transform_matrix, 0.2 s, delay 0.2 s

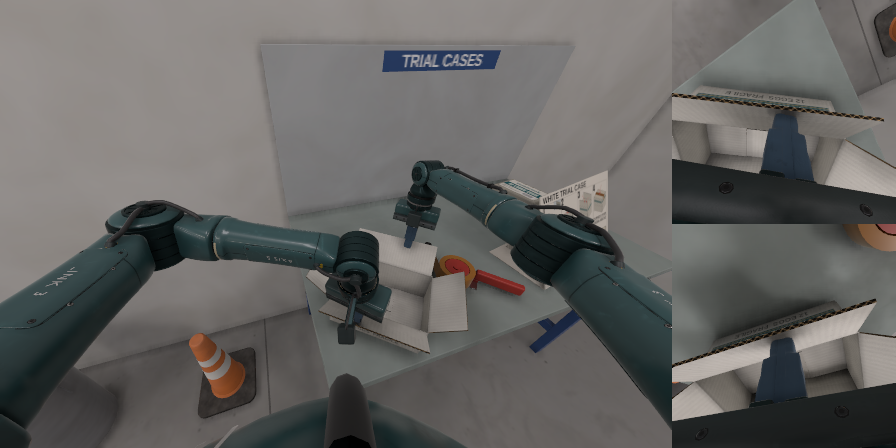R 605 -187 163, -14 6 -99, -44 -90 1, 0. L 372 -32 163, 13 -6 -99, 44 90 0, 0. Base. Camera 115 4 609, 79 3 -62, 4 -100 0
right matrix: 0.888 -0.438 -0.139 0.605 -0.434 -0.899 0.062 -0.187 -0.152 0.006 -0.988 0.163; gripper: 0.000
left matrix: -0.891 0.435 0.130 0.372 0.431 0.900 -0.064 -0.032 -0.145 -0.001 -0.989 0.163; gripper: 0.000
base: 0.000 0.000 0.000

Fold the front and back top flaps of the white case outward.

right matrix: 0.887 -0.440 -0.136 0.604 -0.437 -0.898 0.057 -0.189 -0.148 0.008 -0.989 0.178
left matrix: -0.891 0.436 0.125 0.372 0.431 0.900 -0.062 -0.032 -0.139 -0.002 -0.990 0.180
